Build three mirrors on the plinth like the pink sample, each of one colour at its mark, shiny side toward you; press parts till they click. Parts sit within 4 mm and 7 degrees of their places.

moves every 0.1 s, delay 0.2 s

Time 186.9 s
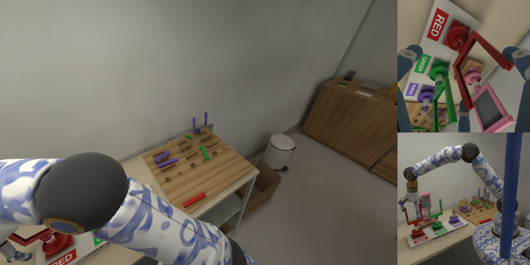C540 R375635295483596524444470578123t500427647i557536648m442536648e464552278

Ri492500502m509500502
Ri493500501m508500501
Ri494499500m507500501
Ri495499500m505499500
Ri496499500m504499500
Ri498499500m503499500
Ri499499500m502499500
Ri500499500m501499500
Ri501499499m500499499
Ri502498499m498499499
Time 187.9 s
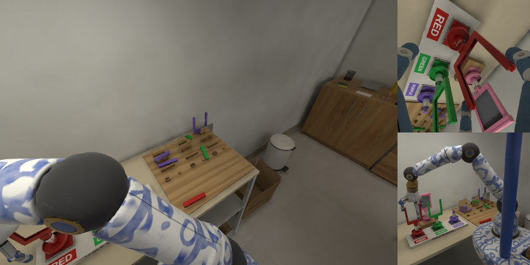C540 R375635295483596524444470578129t500425646i559539648m442539648e464552278

Ri503498499m497499499
Ri504499499m496498499
Ri504500499m495499499
hold
Ri502501500
hold
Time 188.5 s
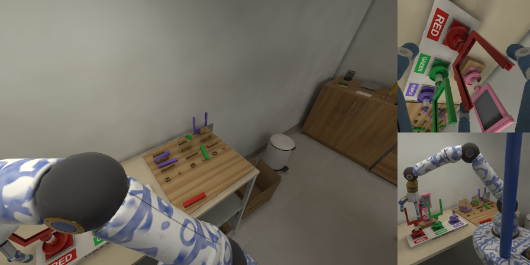C540 R375635295483596524444471578131t500425646i563537647m438537647e464552278

R500497500
R500491500
R501486500499500500500
R501483500498500499500
R500485501497500497500t500507500i495497500m506497500
R499490502495500496500t500512500i490495500m510494500
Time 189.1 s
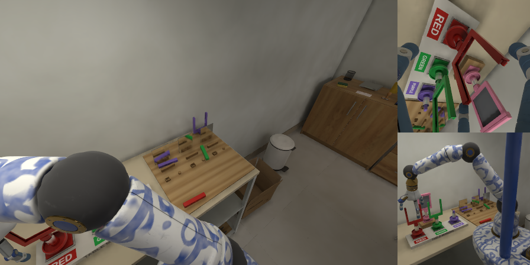C540 R375632295482596523444471578134t500425646i566538647m435537646e465551278

R499495502493500495500t500512500i490494500m511494500
R499497502493500495500t500508500i490494500m511494500
R499498502494500496500t500505500i490494500m509495500
R499498502495500496500t500504500i496498500m505497500
R500498502495500496500t500505500i496498500m504498500
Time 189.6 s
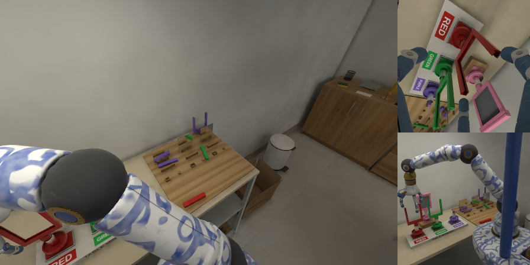C540 R374627295490599514442483580109t500437647i555532647m447531646e462553281

R499498502495500497500t500504500i499500500m501499500
R499499501496500497500t500502501i490495500m509494500
R500499501496500497500t500499500i498499500m501499500
R500500501497500498500t500501500m501500500
R500500502497500498500t500503499i502501500m497502500
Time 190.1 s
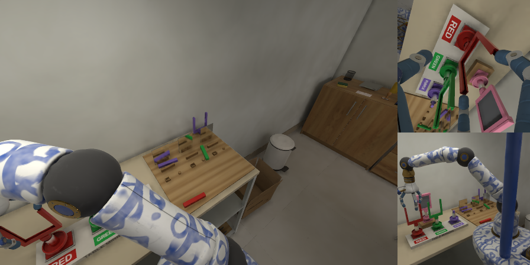C540 R374626296496600505442494581094t500443647i547528647m454527646e458557285

hold
R499500501498500499500t500502500
hold
R500501500499500499500
hold
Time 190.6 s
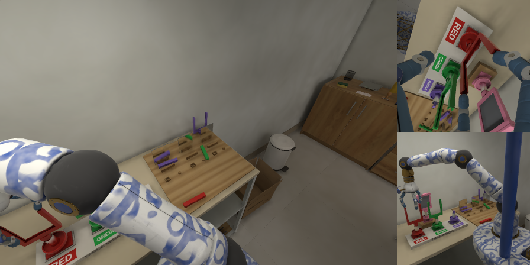C540 R374626296499600500441500581091t500446646i546527647m454527646e456560287

R500502500
R500504500
R500506500
R500509500
R500512500
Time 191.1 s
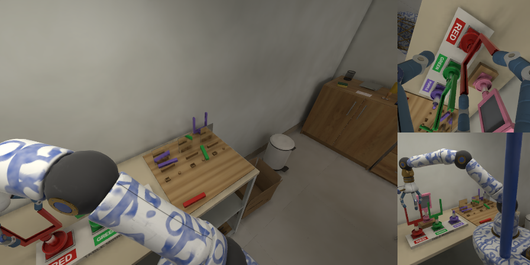C540 R374627296500600499441501581091t500446647i546527647m454527646e455560287

R500515500m500500501
R499516500i501499501
R499517500m500500502
hold
Rm501500503
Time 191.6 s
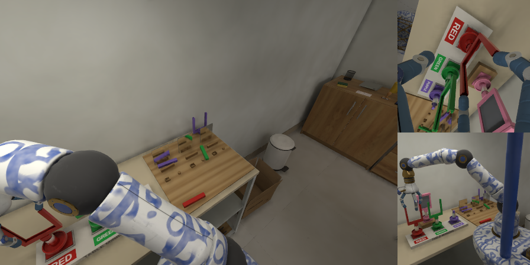C540 R373628296498600501441498581092t500446647i546528646m453527645e455560287

hold
Ri502498502
R499512501m501499503
R499503501
R500496501m501500503
R501489502i502499501
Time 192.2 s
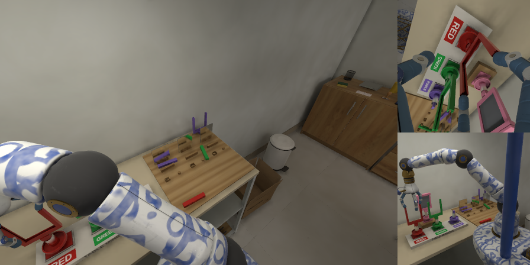C540 R373628296498600502442497581092t500446647i546527646m453527646e455559286

R505483506t500505500i495498500m505498499
R510482514t500511500i490496499m506497498
R517486524t500512500m506496498
R523491534t500512500i490495499m508495499
R527495540t500512500i489494500m510494500
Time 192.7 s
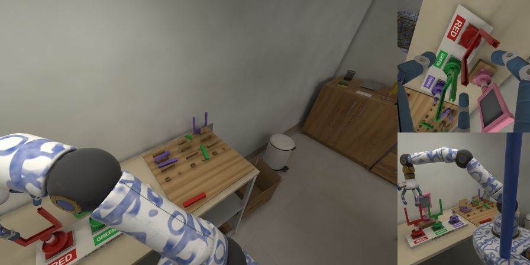C540 R376621299500600499441500581083t500451647i543524647m457525647e457559288

R529499543t500512500i490494500m510494500
R530501544t500512500i490494500m510494500
R529503544t500512500i490494500m511494500
R529505543t500512500i490494500m511494500
R529506543t500505500i490494500m511494500
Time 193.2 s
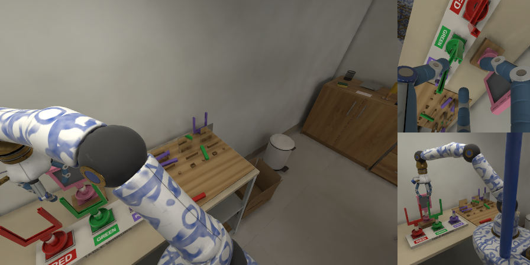C540 R390619320500600499441501581049t500470647i529516647m470517647e468552294

R529507543t500504500i495497500m505497500
R529508543t500502500i496498500m505497500
R529508543t500507498i494497497m506496497
R529509543t500501500i498499500m502499500
R529510543
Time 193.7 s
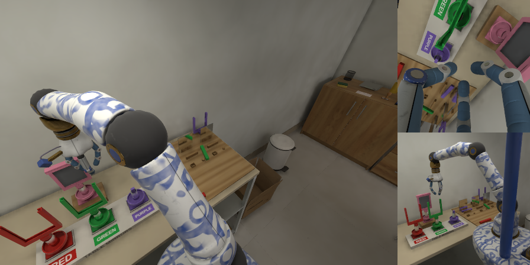C540 R406622344500600498442501581024t500481647i518510647m482511647e475551302

R529511543m499501501
R528511542
R528512542
R529514542
R529515542
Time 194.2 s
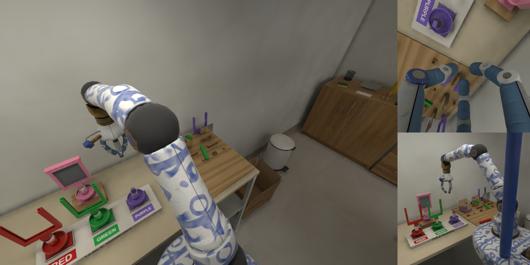C540 R421628367500600498441501581020t500482647i516509647m484509647e479553311

R528516541
R527518541
R526520540
R525523538
R522525532
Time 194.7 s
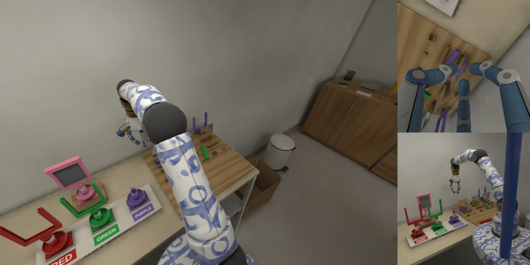C540 R437637390500600498441501581020t500482647i516509647m484509647e481561324

R517527525
R511524516
R505519508
R502512503501501500500
hold
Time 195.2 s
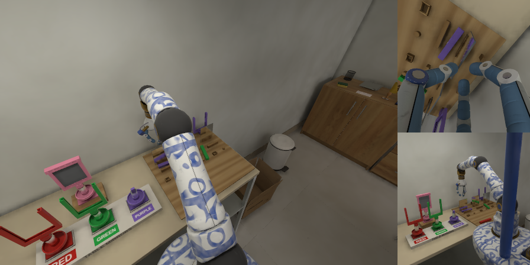C540 R447650406500600498441501581020t500482647i516509647m484509647e483571335

hold
hold
R500507499501500500500
R499514499
R499518499
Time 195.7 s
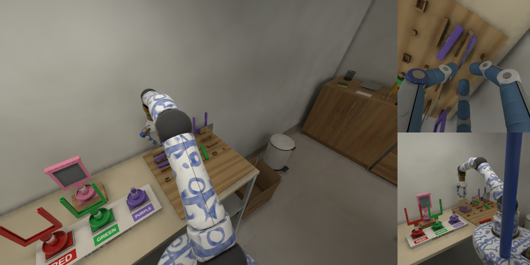C540 R448653407500600499442501582020t500482647i516509647m484509647e483572336

R500518500
R501515500
R500511500
R500507499
R500504500
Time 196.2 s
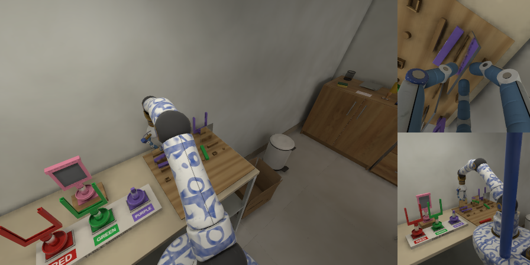C540 R448662406500600500442500582020t500482647i516509647m484509647e482574337

R500502500
hold
hold
Rt500503500i497499500m502498500
Rt500505500i495497500m504497500
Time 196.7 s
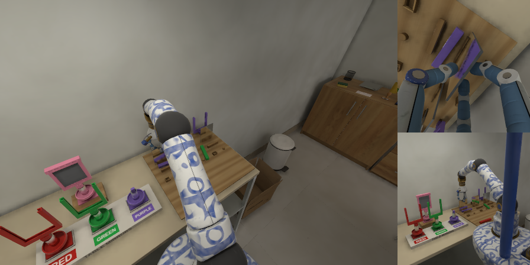C540 R448664406500600500442500582020t500482647i516509647m484509647e482575337

Rt500505500
Rt500505500i495497500m504498500
Rt500505500i495497500m505498500
Rt500505500i495497500m505498500
Rt500500499i499499500m505497500
Rm505496499
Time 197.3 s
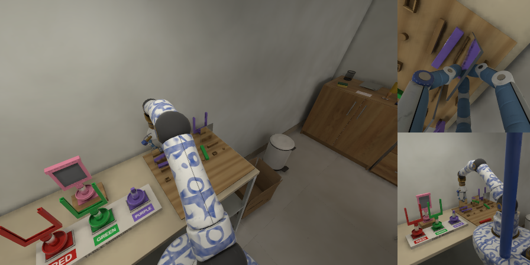C540 R448664406500600500442500582008t500488647i510506647m489507647e482575337

Rm505496499
Rt500507497i493495496m505496496
Rt500512496i487492493m509494493
Rt500515494i484491490m512492490
R500498500t500513494i486491491
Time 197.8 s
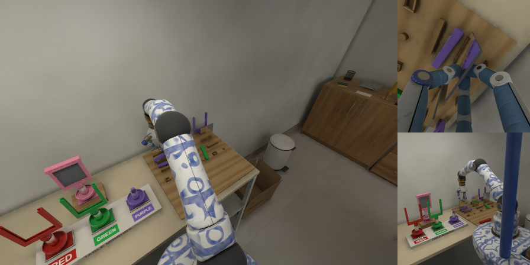C540 R448664406500600500442500582004t500487647i508505647m494504647e482575337

R500491500m513491491
R500483500m511491492
R499475498
R498471495
R493466487
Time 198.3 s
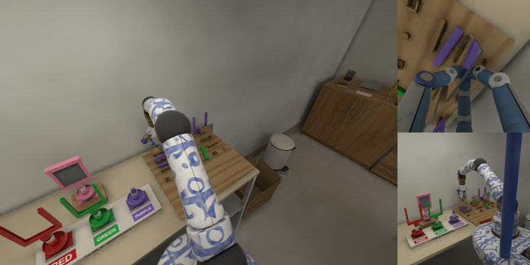C540 R448661406500600500442500582001t500490647i506505646m494505646e483574336

R487463478500500499500
R483464470
R481465467
R480467465
R479469464498499499500
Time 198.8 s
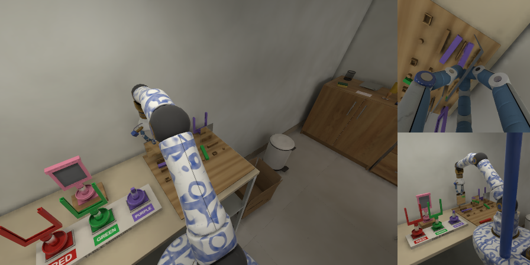C540 R442642398500600501442500582001t500490647i506505646m494505646e482564328

R478470463
R478471462
R479471462
R478472461
R477474461t499513493i488491492m511492493
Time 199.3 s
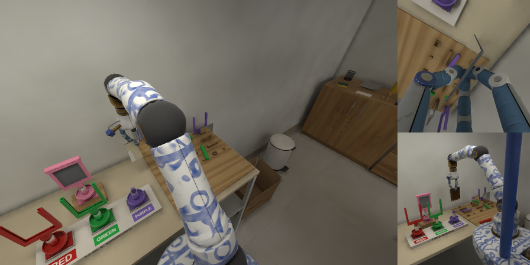C540 R431626378501600500441501581001t500490647i506505646m494505646e481554315

R477474461498500500500
R477474461
R477475461499500499500
R477477460499500499500
R476478459
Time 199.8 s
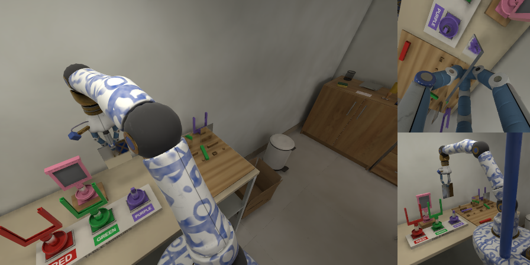C540 R419611356501600498441502581001t500490647i506505646m494505646e480549304

R477479460
R477482461499500500500
R480488465
R483494471
R489502481499500500500
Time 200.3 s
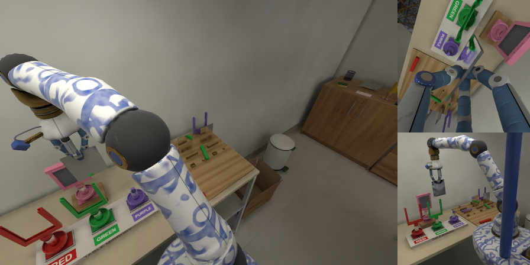C540 R406599335502600498442503581001t500490647i506505646m494505646e476549297

R494507490
R498506496
hold
Rt499513493
Rt499513493m510492493
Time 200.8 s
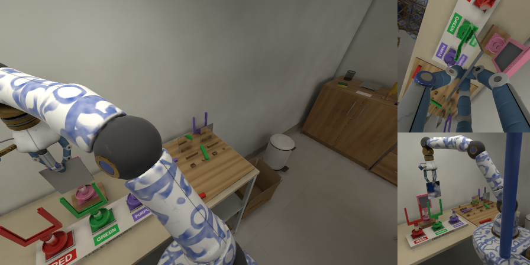C540 R401600325503600497442504581001t500490647i506505646m494505646e473549294

Rt499513493
Rt499513493
R499501499t499513493
R497504497499499501500t498513493
R496506496t498513493
R498506497t498513493
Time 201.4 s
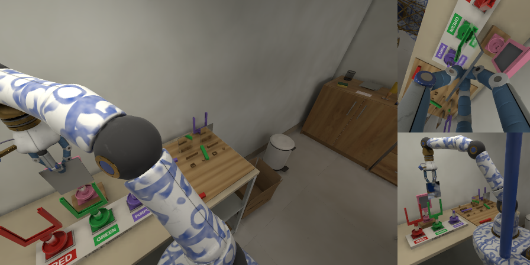C540 R400601325502600497441504581001t500490647i506505646m494505646e473549295

R499506499t498513492
R500505500t498513492
R500505500t498513493m510493493
R500505500t498513493
R500506500t498513493
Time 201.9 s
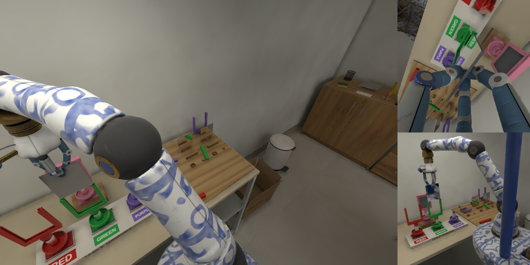C540 R399604324502600496441504581001t500490646i506505646m494505646e473549294

R500509500t498513493
R500512500t498513493
R500515500t498513493
R501517500t498513493
R501520500t498513493
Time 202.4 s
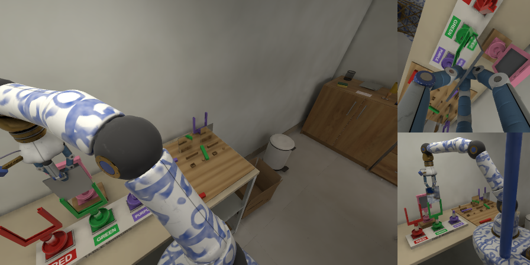C540 R399609324502600496441504581001t500490646i506505646m494505646e473549294

R500521500t498513493
R500522500t498513493
R500522500t498513493
R500522500t498513493
R500521500t498513493
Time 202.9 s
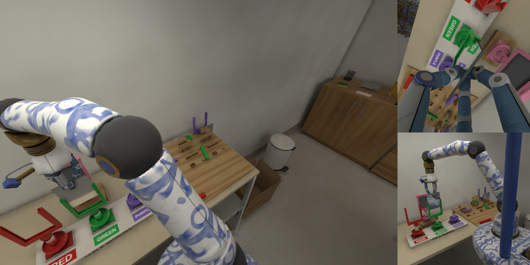C540 R399621324502600496441504581001t500490646i506505646m494505646e473549295

R500519500t498513493
R500516500t498513493
R500513500500499501500t498513493
R501509500t498513493
R500504500t498513493
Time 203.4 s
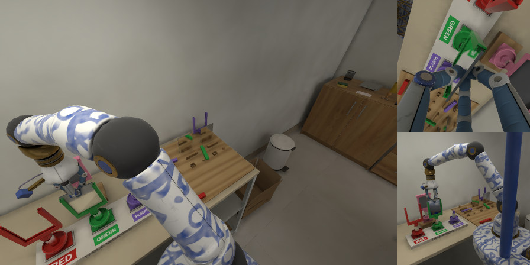C540 R399631324502600496441504581001t500490646i506505646m494505646e472550296

R500501500t498513493i489491492m513492491
Rt498513493
Rt499513493i490491493m512491492
R500500500t499513493
Rt499513493
Rt499507497i495495497m506496496
Rt500501500i499500500m501500500
Rt500499500i501500500m499501500
Rt500499500i501501500m499501500
Rt500498499i502501499m498501499
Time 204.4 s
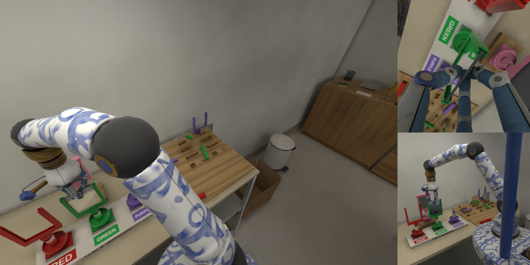C540 R399633324501600496440504580004t500489647i507506647m493506647e472550296

Rt500498499i502501499m498501499
Rt500493499i507503500m494503500
Rt500494500i507502500m493502501
Rt500497501
hold
R500496500t500501500
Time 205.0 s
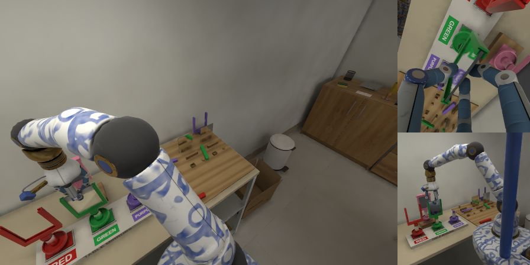C540 R399633324501600496440504580017t500482646i513509646m487509646e472550296

R500489500
R501482501t500495500i505502501m495503500
R503476503501500500500t500489500i510505500m490505500
R505476508502501501500t500484500i514508500m486508500
R508482514503501502500t500482500i516509500m484509500
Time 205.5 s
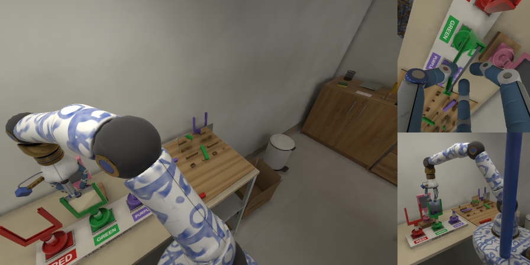C540 R400626324501600496440503580027t500478647i519511647m482511647e473549295

R512490520504500503500t500482500i516510500m483510500
R515499526505500503500t500482500i517510500m483510500
R516504528506501504500t500482500i517510500m483509500
R515508526506500504500t500482500i517509500m484509500
R512508521505500503500t500482500i516509500m484509500
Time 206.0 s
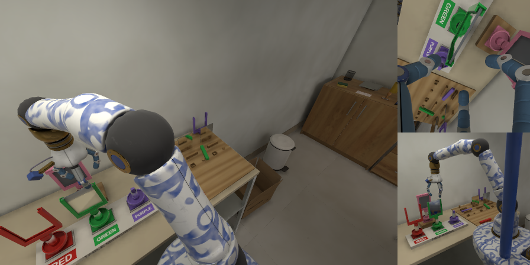C540 R405622334496600503441495581077t500453647i540523647m460523647e478546295

R509507515504501502500t500482500i516509500m484510500
R505504509t500486499i513508499m487508499
R503501503
hold
Rt500499500
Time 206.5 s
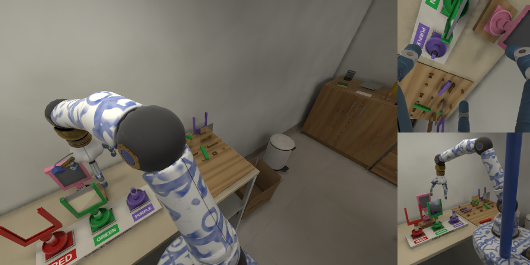C540 R410625343492599510442487581130t500427647i563536647m437536647e483545295

Ri501500500
hold
B500497500
B500491500
B500481500
B499471500
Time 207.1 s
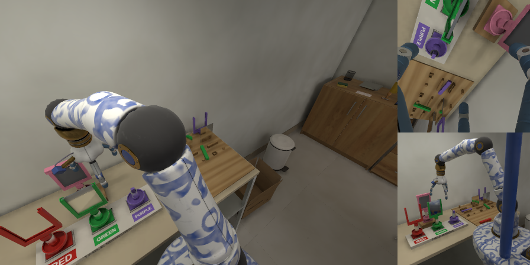C540 R410625343492599510442487581135t500425646i566538646m435537646e483544295

B499463500
B499456500
B499451500
B499446500
B499444500
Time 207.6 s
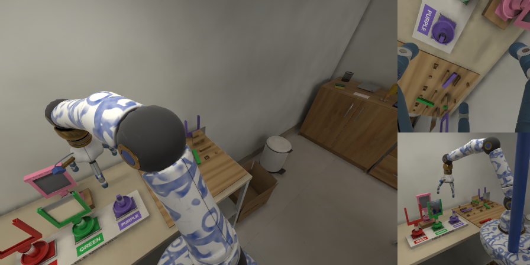C540 R410625343492599510442487581135t500425646i566538646m435537646e483544295

B499444500
B499446500
B499450500
B499455500
B499463501
